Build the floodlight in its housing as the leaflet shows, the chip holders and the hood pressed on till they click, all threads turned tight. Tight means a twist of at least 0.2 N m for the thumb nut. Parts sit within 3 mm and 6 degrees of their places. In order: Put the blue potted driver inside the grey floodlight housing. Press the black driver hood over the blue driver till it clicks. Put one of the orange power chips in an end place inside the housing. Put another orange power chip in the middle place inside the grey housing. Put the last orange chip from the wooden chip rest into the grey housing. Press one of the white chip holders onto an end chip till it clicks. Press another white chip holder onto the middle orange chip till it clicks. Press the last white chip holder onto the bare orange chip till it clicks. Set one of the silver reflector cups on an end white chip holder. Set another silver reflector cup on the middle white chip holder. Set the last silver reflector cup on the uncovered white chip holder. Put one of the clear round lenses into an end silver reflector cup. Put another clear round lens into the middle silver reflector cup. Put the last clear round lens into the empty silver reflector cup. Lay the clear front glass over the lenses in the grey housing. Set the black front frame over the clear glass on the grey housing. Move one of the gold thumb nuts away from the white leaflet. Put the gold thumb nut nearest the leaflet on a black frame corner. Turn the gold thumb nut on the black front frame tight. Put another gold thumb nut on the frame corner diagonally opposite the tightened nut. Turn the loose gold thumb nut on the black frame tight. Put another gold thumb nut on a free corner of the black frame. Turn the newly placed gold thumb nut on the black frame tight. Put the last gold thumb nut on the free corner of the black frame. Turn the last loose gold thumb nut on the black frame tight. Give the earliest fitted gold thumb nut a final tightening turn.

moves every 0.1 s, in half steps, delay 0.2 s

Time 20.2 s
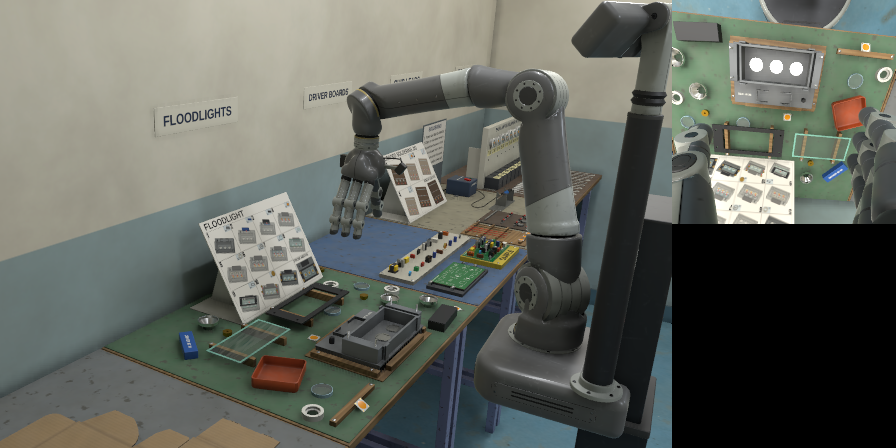C518 R524622638500600500454500411152t500408676i530590678m500590678r470590678e603538581

hold
R500498500
R500490500e500490500
R500482500e500480500
R500474500e500472500
R500466500e500466500
R500458500e500460500
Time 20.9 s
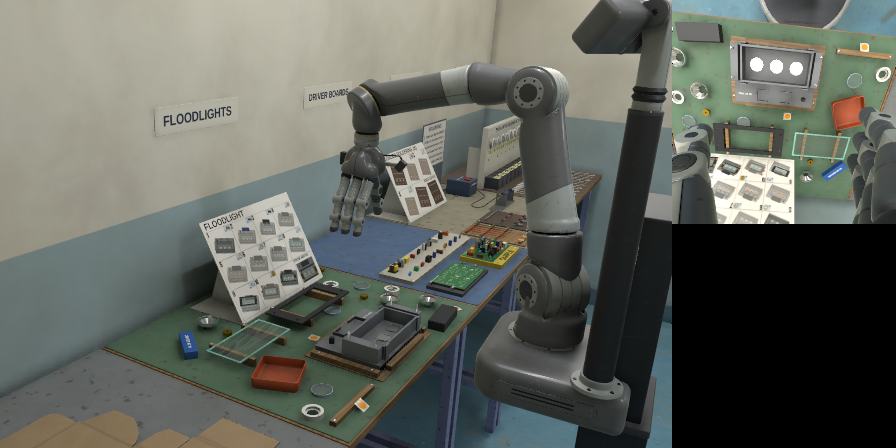C518 R524619638500600500454500411152t500408676i530590678m500590678r470590678e603535581

R500450500e500458500
R500450500e502458499
R500454500e500458500
R500458500e500458500
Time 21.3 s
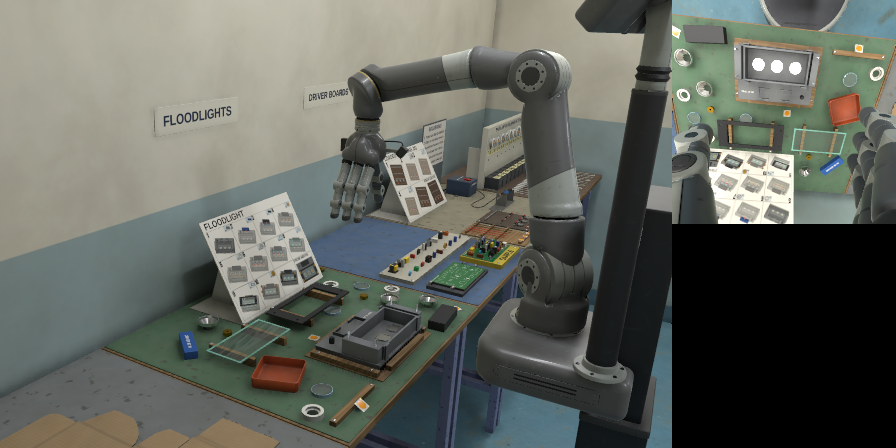C518 R524610638500600500454500411152t500408676i530590678m500590678r470590678e603527581

R500458500e500458500
R500458500e500458500
R500458500e500458500
R500460500e500458500
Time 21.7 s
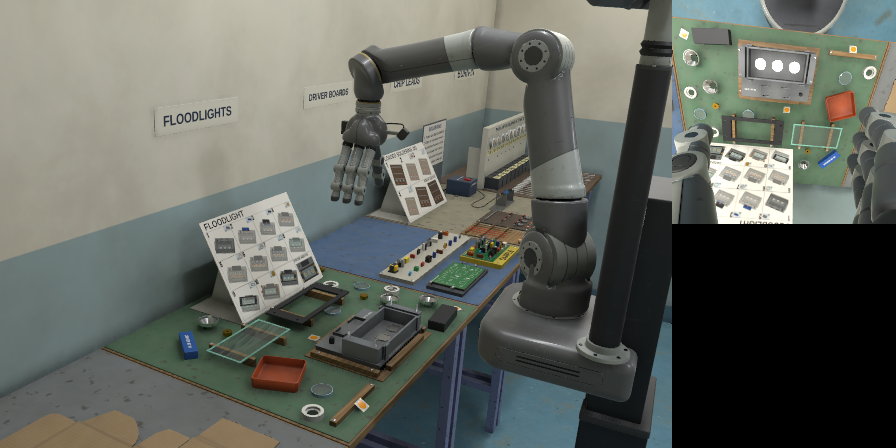C518 R524600638500600500454500411152t500408676i530590678m500590678r470590678e603518581

R500460500e500458500
R500458500e500458500
R500460500e500458500
R500458500e500458500
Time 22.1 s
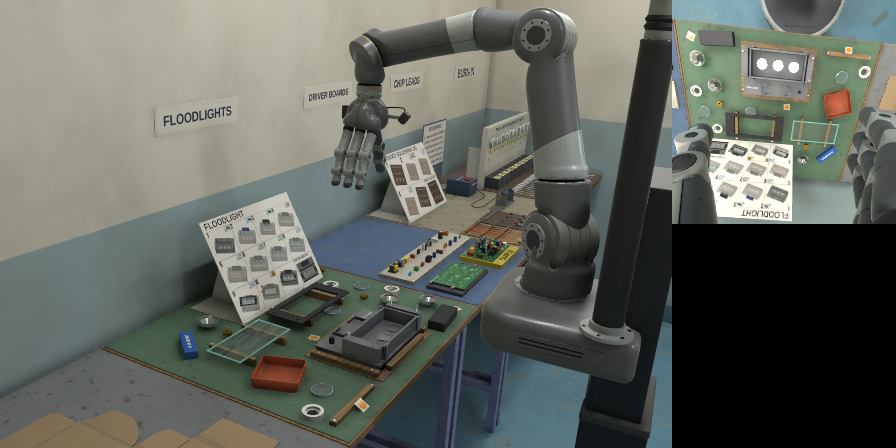C518 R524591638500600500454500411152t500408676i530590678m500590678r470590678e603509581

R500456500e500458500
R500460500e500458500
R502460499e500458500
R500458500e500458500
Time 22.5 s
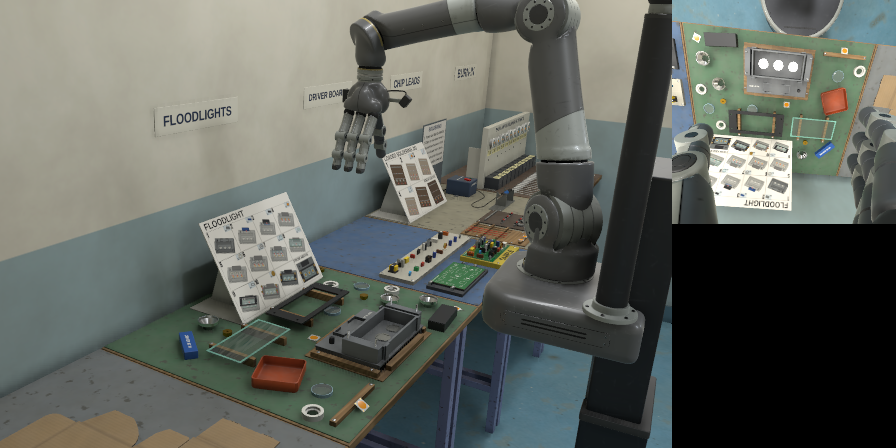C518 R524581638500600500454500411152t500408676i530590678m500590678r470590678e603499581

R500458500e500458500
R500458500e500458500
R500458500e500458500
R500460500e500458500
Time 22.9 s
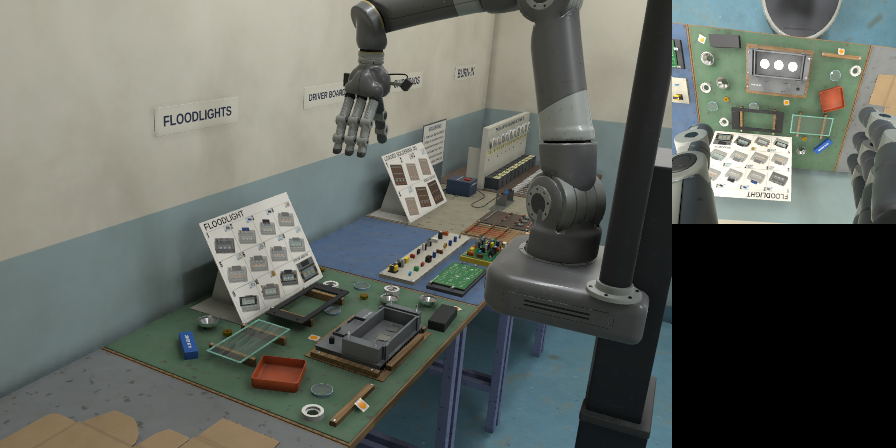C518 R524572638500600500454500411152t500408676i530590678m500590678r470590678e603490581

R500460500e500458500
R500458500e500458500
R500458500e500458500
R500464500e500458500
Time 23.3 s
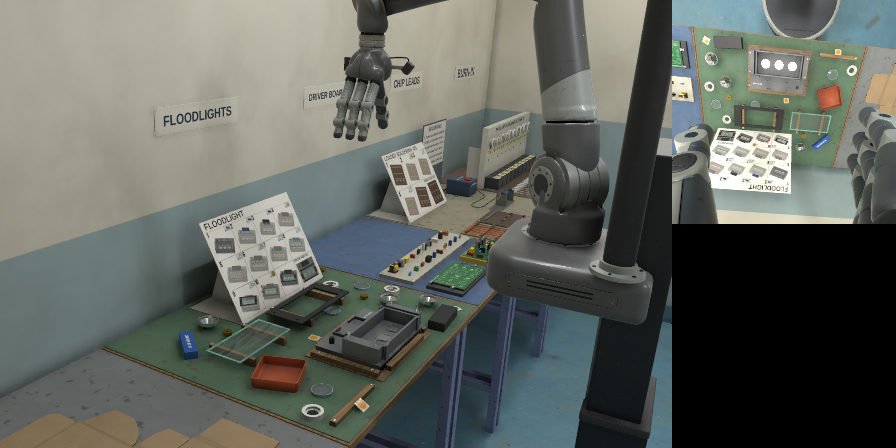C518 R524563638500600500454500411152t500408676i530590678m500590678r470590678e603481581

R500474500e501462502
R500484500e501476502
hold
hold
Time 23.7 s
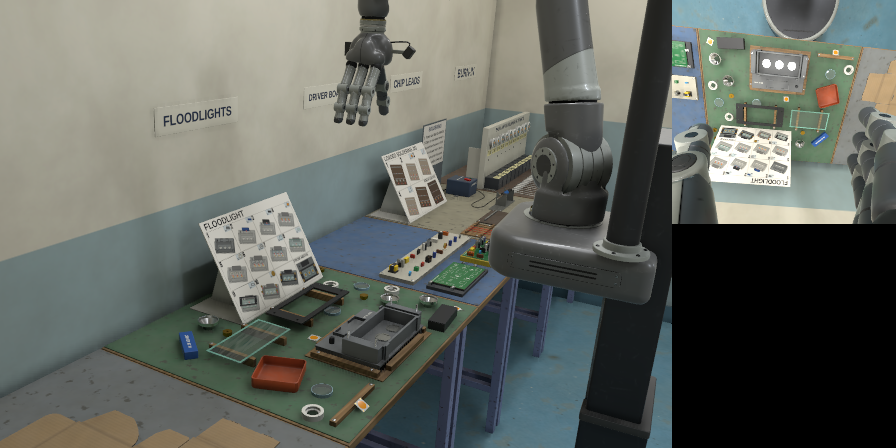C518 R524555638500600500454500411152t500408676i530590678m500590678r470590678e603472581

hold
B501500494
B504500481
R501498502 B508500465
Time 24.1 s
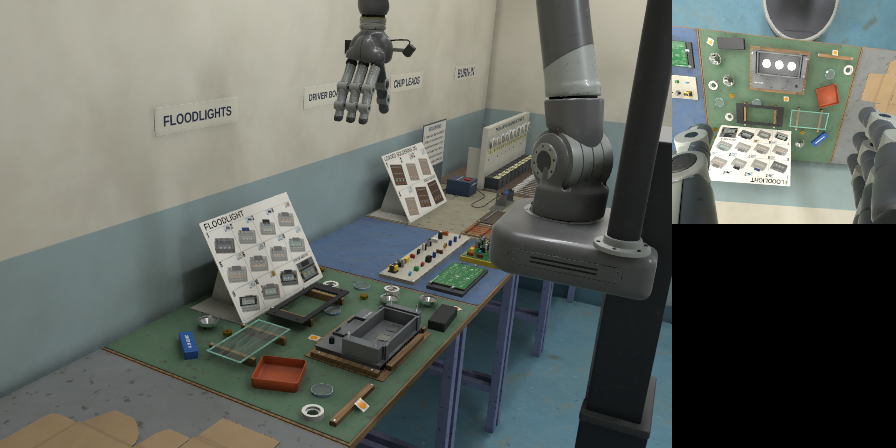C518 R524555638500600500454500411152t500408676i530590678m500590678r470590678e603471582

B512500451
B514499441
R502500504 B515499434
B516499431
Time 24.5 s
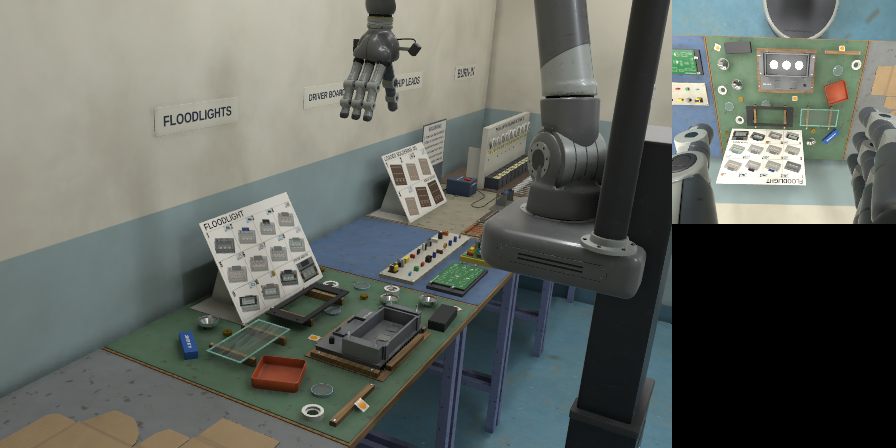C518 R530554649500600500445500416152t500408676i530590678m500590678r470590678e603471585

B516499431
B516499435
B514499443
B511499454
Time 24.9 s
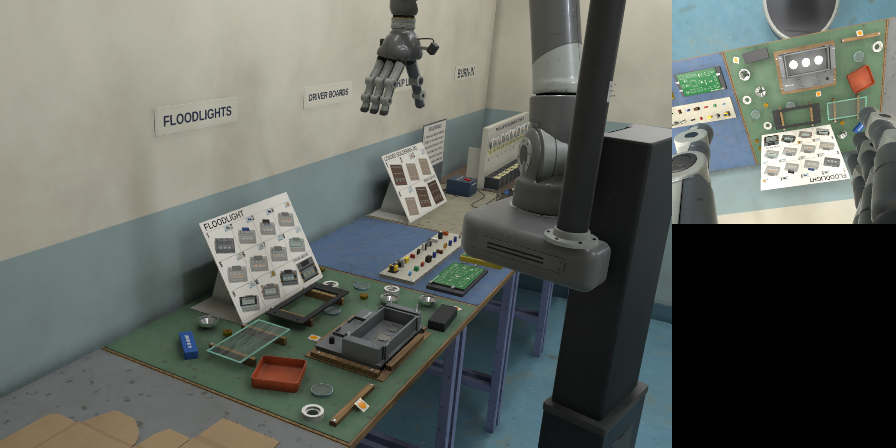C518 R546555672500600500429500429152t500408676i530590678m500590678r470590678e605471594

B507500467
R498498496 B504500483
B505500495
R497500497 B516500500
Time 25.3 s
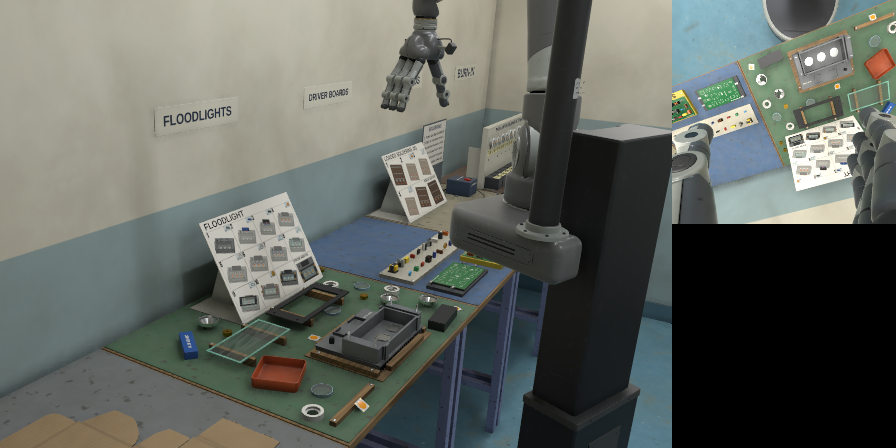C518 R560555686500600500420500440152t500408676i530590678m500590678r470590678e607471600

B532500501
B544500501
B549500500
B546500500
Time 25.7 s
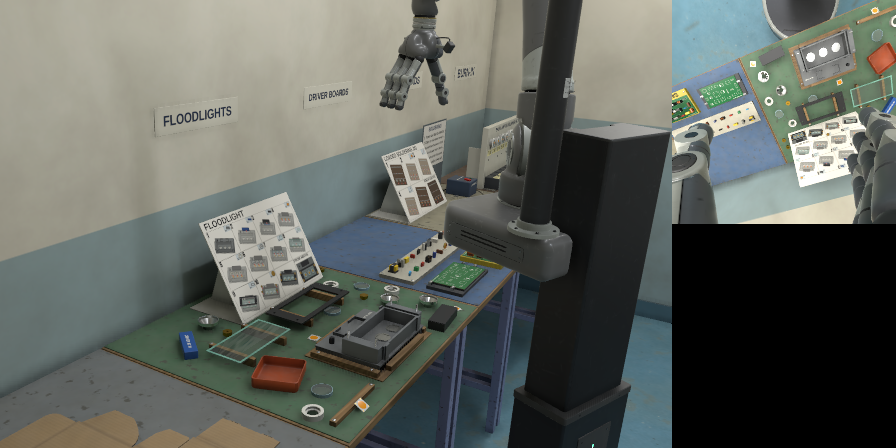C518 R557554691500600501419500441152t500408676i530590678m500590678r470590678e603471606

B537500500
B522500500
hold
hold
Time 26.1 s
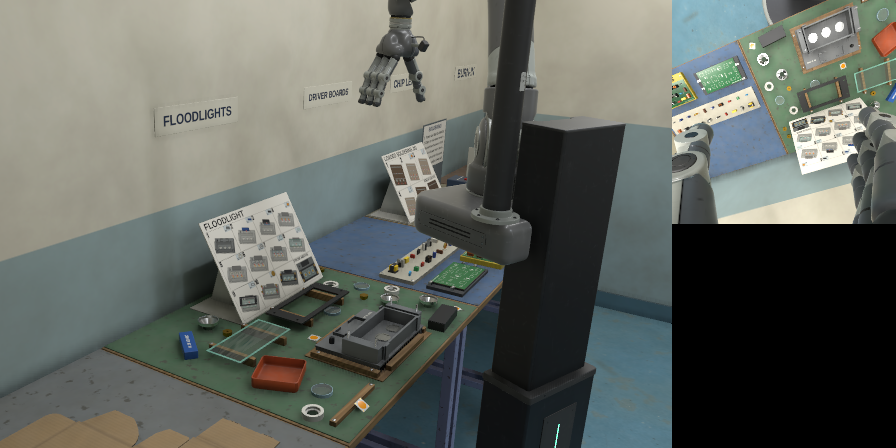C518 R545555708500600500419500441152t500408676i530590678m500590678r470590678e591471622

hold
hold
hold
hold
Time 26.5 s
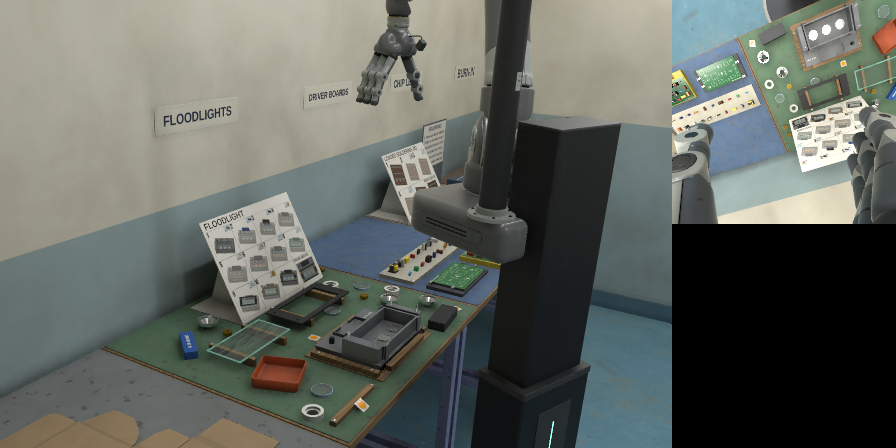C518 R544554709500600500419500441152t500408676i530590678m500590678r470590678e590471623

hold
hold
hold
R491508495t500503500i500497500m500497500r500497500
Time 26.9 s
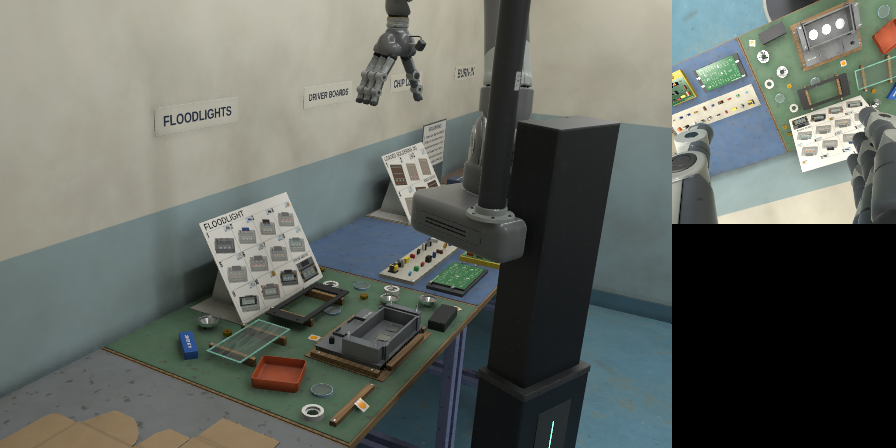C518 R544555709500600500419500441152t500408676i530590678m500590678r470590678e590471623

R484516488t500511500i500489500m500489500r500489500
R472526482500502500500t500512500i500488500m500488500r500488500
R463536477500504500500t500510499i500489499m500489499r500489499
R454546470t500508499i500490499m500490499r500490499
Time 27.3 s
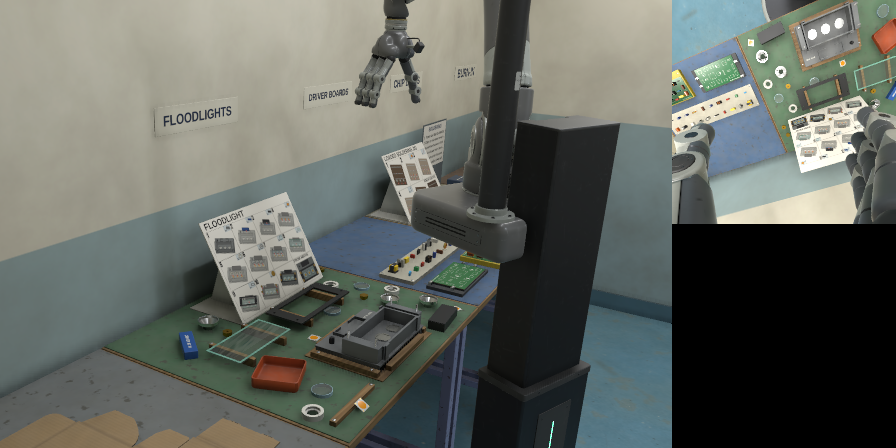C518 R542556708500600500419500441152t500411677i530586679m500586679r470586679e590471623

R448552466500502500500t500507500i500489500m500489500r500489500
R444554464500504500500t500506500i500488500m500488500r500488500
R442554464501504502500t500507500i500488500m500488500r500488500
R444554464501504502500t500507500i500488500m500488500r500488500
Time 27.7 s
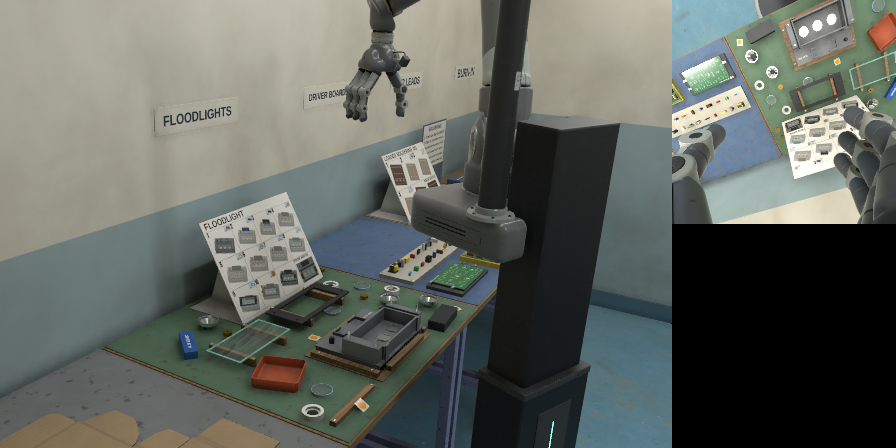C518 R533566702501600500418500443125t500423676i530571678m500571678r470571678e588471625

R444554464t500508499i500488500m500488500r500488500
R445554465500502500500t500509499i500488500m500488500r500488500
R445554465500502500500t500510499i500488500m500488500r500488500
R444554464501504502500t500510500i500488500m500488500r500488500
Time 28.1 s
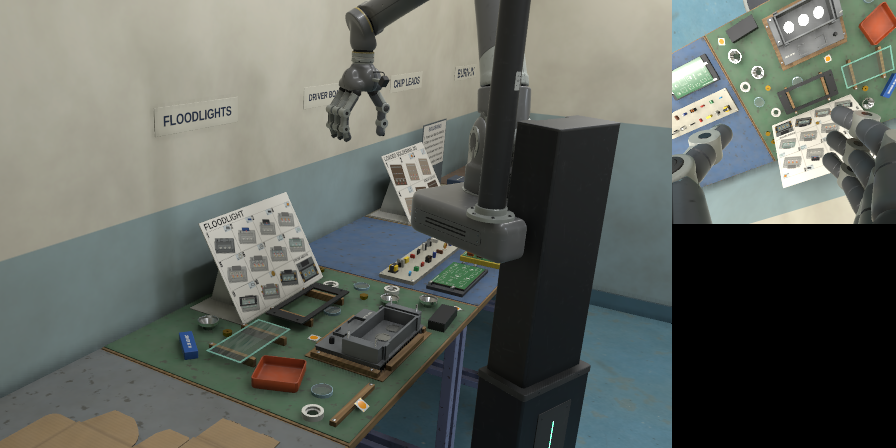C518 R520578694500600500416500446104t500430676i530557678m500557678r470557678e584473629

R444552464t500511500i500488500m500488500r500488500
R447554465501502502500t500511500i500488500m500488500r500488500
R445554465501502502500t500511500i500488500m500488500r500488500
R445554465501504502500t500512500i500488500m500488500r500488500
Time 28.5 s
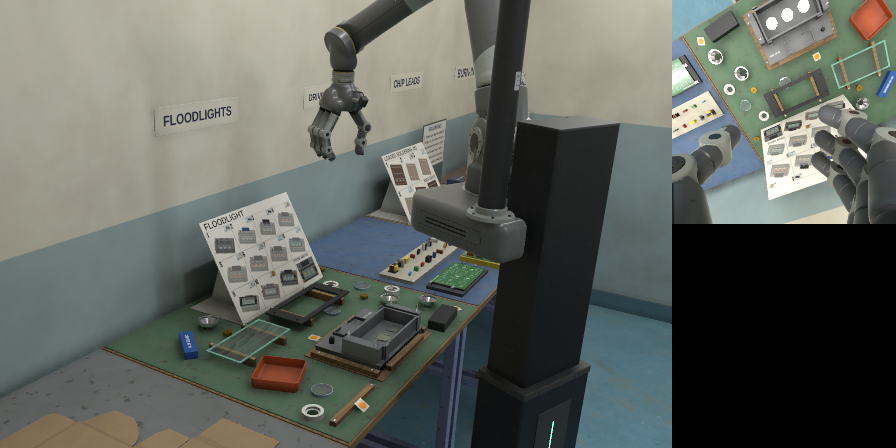C518 R508590686501600500415501448079t500441676i530544678m500544678r470544678e579476635

R445554465t500512500i500488500m500488500r500488500
R444554464498504501500t500512500i500489500m500489500r500489500
R445554465t500512500i500495500m500495500r500495500
R445556465501502502500t500512500i500496500m500496500r500496500
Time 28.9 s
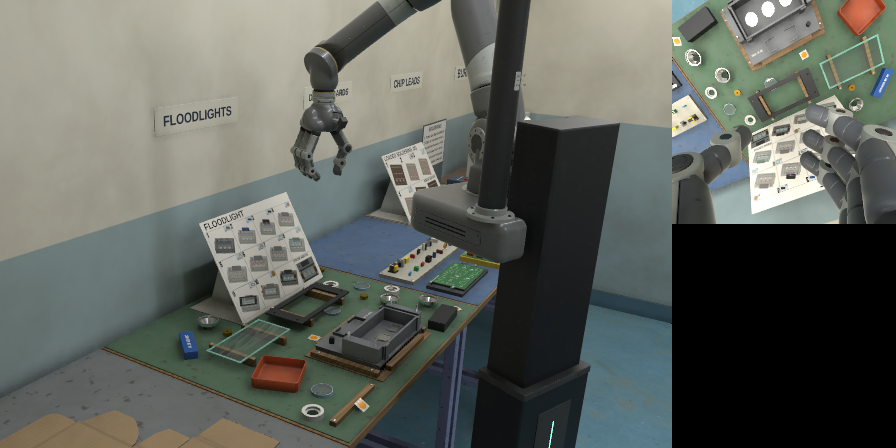C518 R496603678500600500414501450053t500454676i530530678m500530678r470530678e570480641

R444554464501504502500t500512500i500498500m500498500r500498500
R446554463t500512500
R447554465501502502500t500503499i500497499m500497499r500497499
R445554465501504502500t500513496i500492498m500492498r500492498e447538515
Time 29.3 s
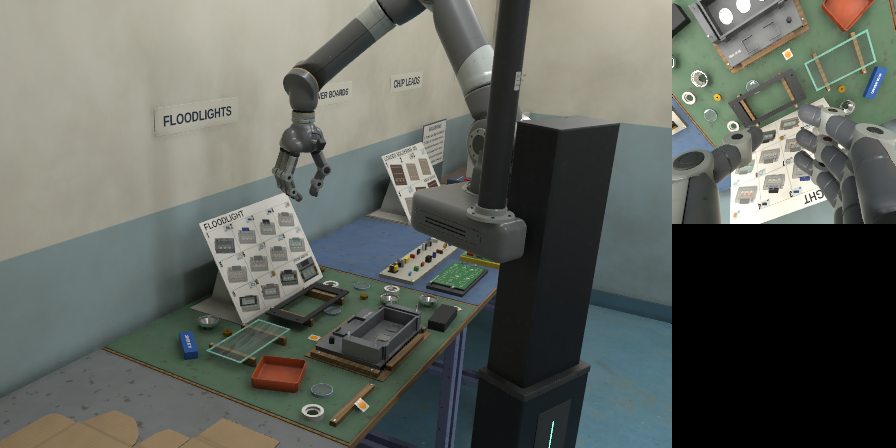C518 R483615670501600500412500452033t500466676i530523678m500523678r470523678e559487646

R445554465t500502500i500499500m500499500r500499500
R445554465501502502500t500511497i500496499m500496499r500496499
R447554465501504502500t500499502i500504501m500504501r500504501
R446554463
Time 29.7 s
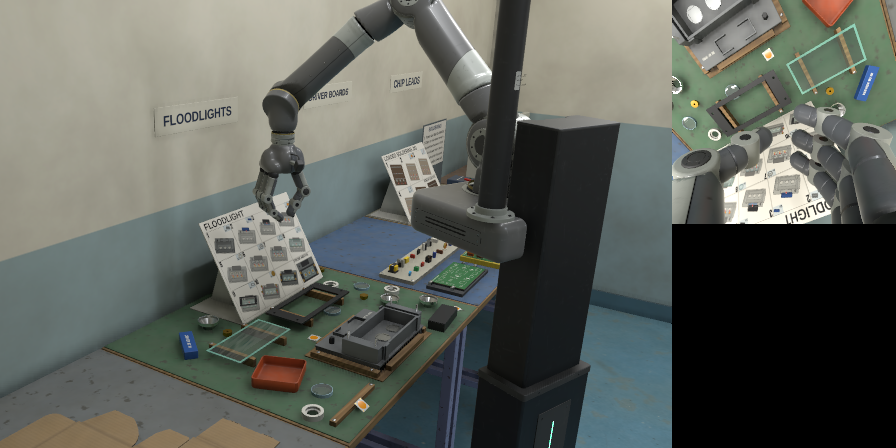C518 R471627662501600500411500454018t500477674i530518677m500518677r470518677e547496649

R445556465501504502500
R445556465
R445554465500502500500
R447554465500504500500
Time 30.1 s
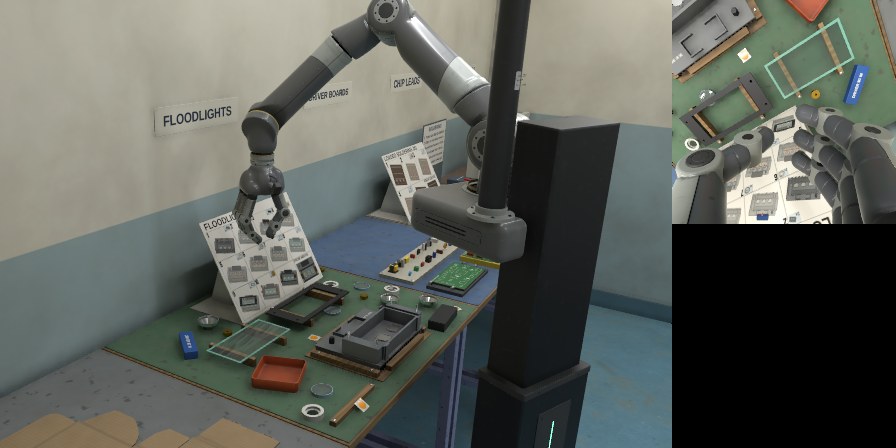C518 R459640654500600500410500457021t500477675i530521678m500521678r470521678e534506648

R447556465501504502500
R445556465
R445554465501502502500
R447556465501504502500
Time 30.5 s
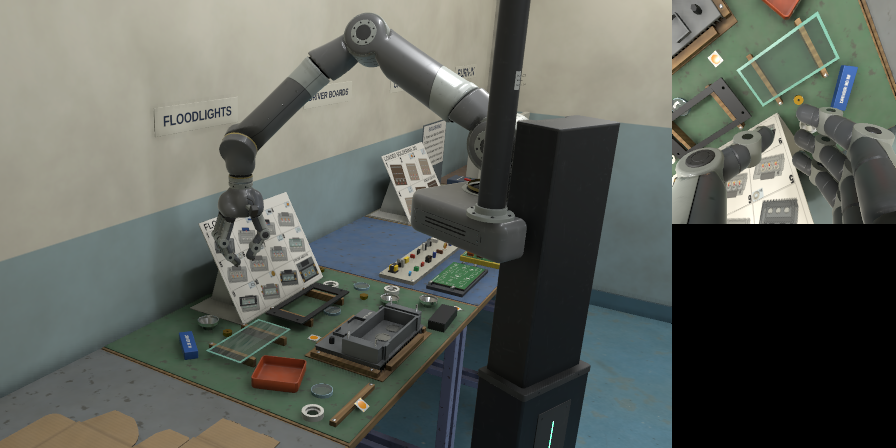C518 R447652647501600500409501459022t500476676i530522678m500522678r470522678e521518645

R448556466501504502500
R446556467501504502500
R445556465501504502500
R447556465
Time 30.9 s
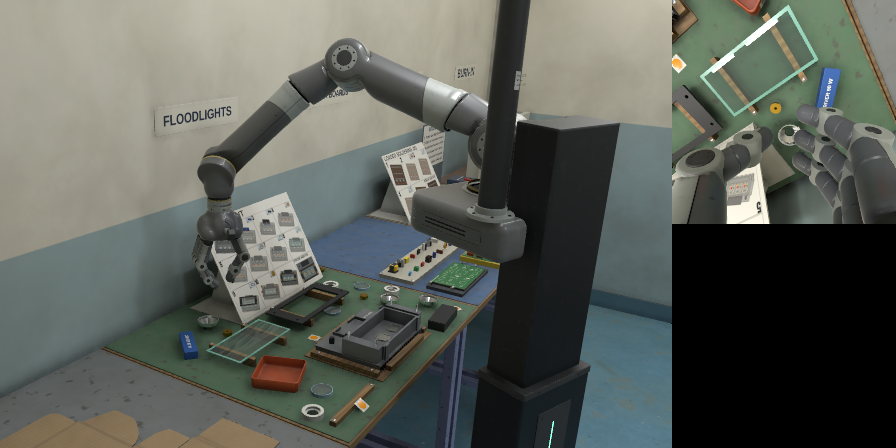C518 R435665639501600500408501462022t500476676i530522678m500522678r470522678e511533639

R448554466501502502500
R455548472499504503500
R466538478
R476526485
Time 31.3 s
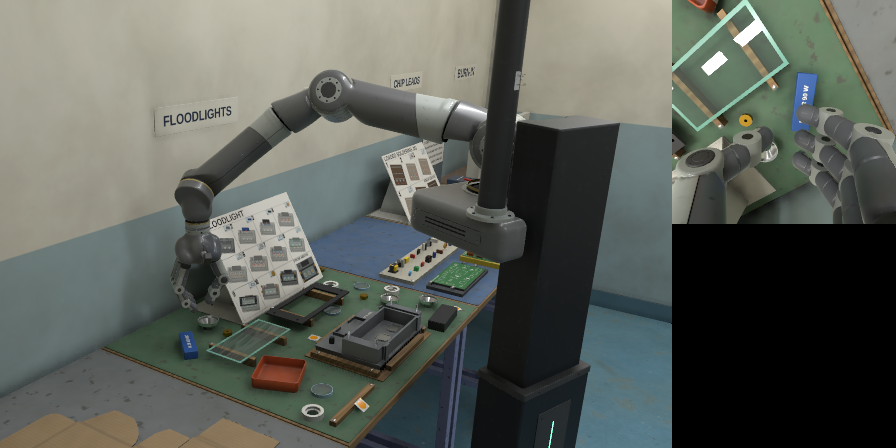C518 R423677631501600500407501464022t500476676i530522678m500522678r470522678e503550631

R485516491501500502500
R491508495
R497502499
hold
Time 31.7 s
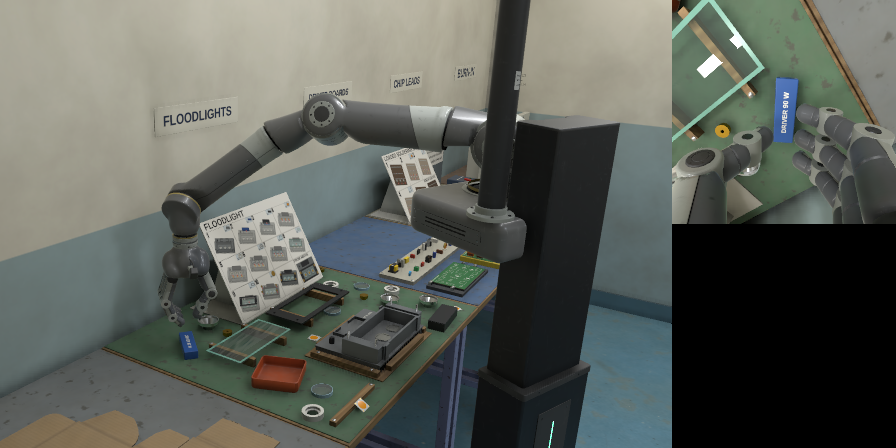C518 R418684627501600500406500465022t500476676i530522678m500522678r470522678e500561627

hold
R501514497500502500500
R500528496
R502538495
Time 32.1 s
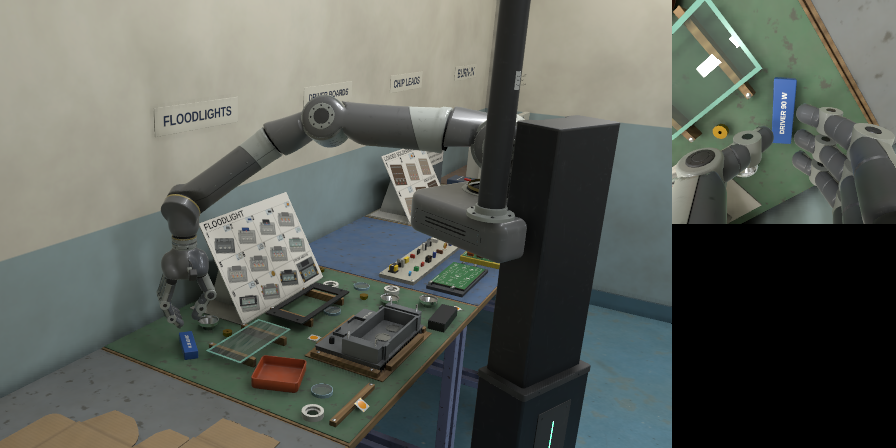C518 R417684627500600500406500465022t500476676i530522678m500522678r470522678e500561626

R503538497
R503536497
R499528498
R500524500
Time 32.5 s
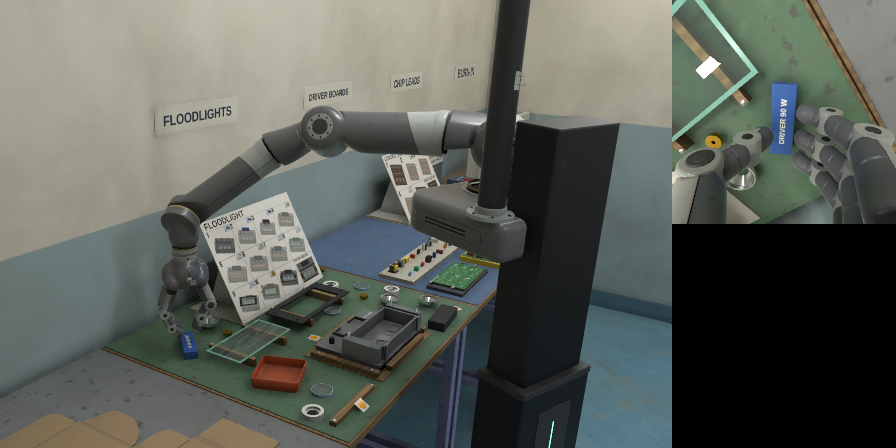C518 R418691626501600500406500466022t500476676i530522678m500522678r470522678e500568625

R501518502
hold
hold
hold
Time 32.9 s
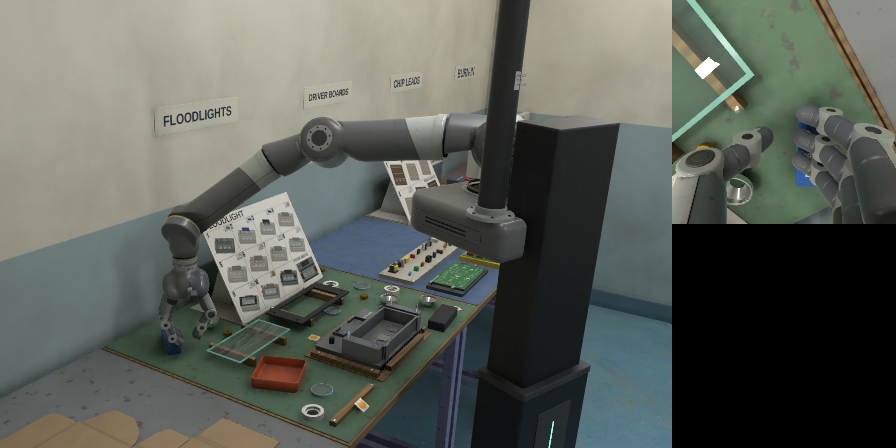C518 R418697626500600500406500466022t500476676i530522678m500522678r470522678e500573624

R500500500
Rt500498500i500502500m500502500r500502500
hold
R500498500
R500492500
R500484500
